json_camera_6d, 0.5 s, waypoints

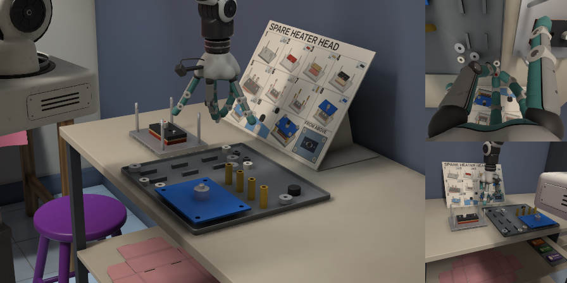R 11 -68 1681, 0 94 35, 38 -33 87, 10, tips 0 -13 146, 95 -31 143, 8 10 146, -8 10 146, -98 -32 141. Base. Camera 645, 1 -93 -36
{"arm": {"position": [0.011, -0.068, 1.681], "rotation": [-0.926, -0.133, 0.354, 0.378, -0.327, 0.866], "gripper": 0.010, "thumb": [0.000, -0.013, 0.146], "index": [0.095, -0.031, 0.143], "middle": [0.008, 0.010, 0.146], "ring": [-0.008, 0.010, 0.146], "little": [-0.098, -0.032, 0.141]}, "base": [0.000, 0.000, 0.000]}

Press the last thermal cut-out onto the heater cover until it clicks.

{"arm": {"position": [-0.062, -0.105, 1.717], "rotation": [-0.712, -0.253, 0.655, 0.702, -0.247, 0.668], "gripper": 0.000, "thumb": [0.000, 0.009, 0.131], "index": [0.099, -0.032, 0.140], "middle": [-0.004, -0.007, 0.133], "ring": [0.004, -0.005, 0.133], "little": [-0.100, -0.033, 0.140]}, "base": [0.000, 0.000, 0.000]}
